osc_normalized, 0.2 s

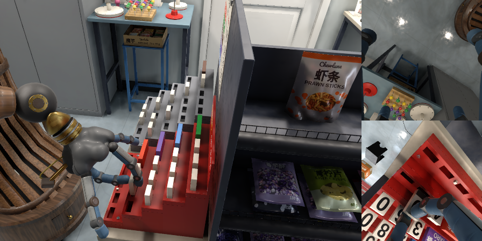R 794 -325 96, 59 11 -80, -19 98 -1, 195, tips 0 -142 158, -11 0 159, 0 140 160, -31 1 185. L 426 612 404, 0 0 -100, 0 -100 0, 195, tips 0 110 179, 110 0 179, 0 -110 179, -110 0 179. Camera 1040 -727 665, -21 75 -62, 96 29 4

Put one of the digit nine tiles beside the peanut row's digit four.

[0.001, -0.002, -0.003, -0.031, 0.026, -0.001, -1.00, 0.000, 0.000, 0.000, 0.000, 0.000, 0.000, 0.000, 0.000, 0.000, 0.000, 0.000, 0.000, 0.000, 0.000, 0.000, 0.000, 0.000, 0.000, -1.00, 0.000, 0.000, 0.000, 0.000, 0.000, 0.000, 0.000, 0.000, 0.000, 0.000, 0.000, 0.000]
